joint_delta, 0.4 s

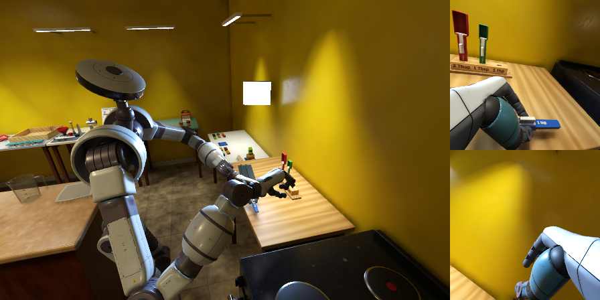R joints 21 37 2 129 25 -48 18, 684 -298 301, 71 12 -70, 69 12 72, 19, tips 21 31 153, 23 86 155, 8 55 93. L joints 68 47 -86 111 20 -33 109, 636 -17 46, 1 -71 -71, -100 -3 1, 3, tips 21 -41 152, 24 -75 154, 9 -54 84. Torso joints 540. Base. Camera 295 -958 818, 18 89 -41, 97 -22 -5

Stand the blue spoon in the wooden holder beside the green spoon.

R502501500500501499500501t500500500i500500500m500500500 L583501462499615495402497t502489497i502511497m500500496 B500500500
